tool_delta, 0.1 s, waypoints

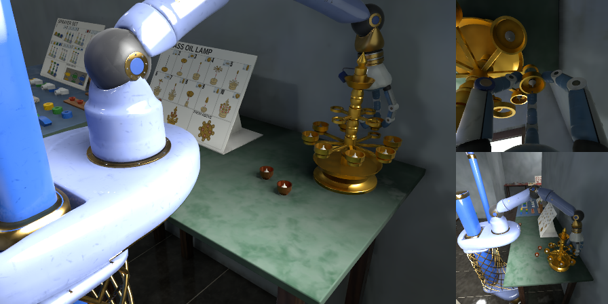R 381 361 912, 21 97 -10, 97 -20 10, 36, tips 0 -27 146, 24 13 146, -21 12 146. Base. Camera 500, 0 44 90, 100 0 0

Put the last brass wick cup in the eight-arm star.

R501498514499500502485t500511496i488492495m513492495 B500500500
